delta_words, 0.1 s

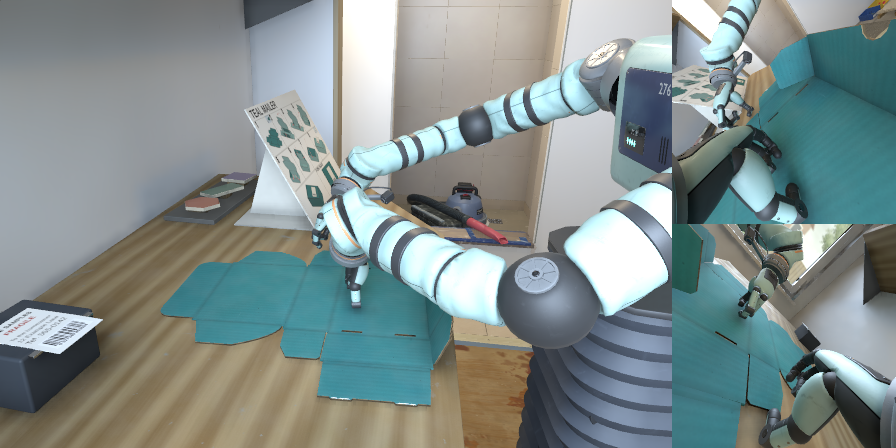R -18 404 935, -18 95 -25, -55 -31 -78, 26, tips 13 13 90, 13 66 92, 6 36 63. L 35 417 755, 0 100 -1, 3 -1 -100, 23, tips 13 -15 89, 14 -64 90, 5 -37 61. Base. Camera 416, 0 35 94, 100 0 0

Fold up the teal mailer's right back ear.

R left 1 down 6 tipaway 0 open 1t501501500i500500500m500500500 L down 11 tipaway 0 open 2t500501501i499498501m500500500 B500500500
